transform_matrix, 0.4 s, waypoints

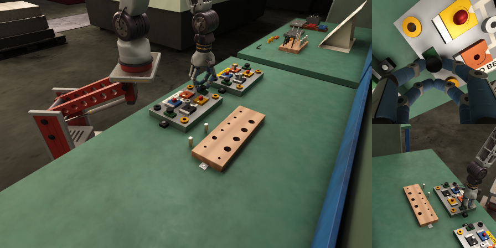R 605 -213 60, 0 0 -100, -93 -38 0, 22, tips 18 -19 147, 18 19 147, -18 6 142, -18 -7 143. Base. Camera 553 -1070 503, -1 79 -61, 100 3 2
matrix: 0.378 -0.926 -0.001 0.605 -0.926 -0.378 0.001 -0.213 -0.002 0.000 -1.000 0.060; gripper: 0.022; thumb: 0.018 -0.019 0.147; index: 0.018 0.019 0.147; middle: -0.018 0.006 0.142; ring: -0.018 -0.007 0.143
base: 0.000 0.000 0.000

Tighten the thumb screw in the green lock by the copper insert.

matrix: -0.341 -0.940 -0.001 0.618 -0.940 0.341 0.002 -0.213 -0.001 0.001 -1.000 0.060; gripper: 0.007; thumb: 0.018 -0.009 0.143; index: 0.018 0.004 0.142; middle: -0.018 0.006 0.143; ring: -0.018 -0.006 0.143
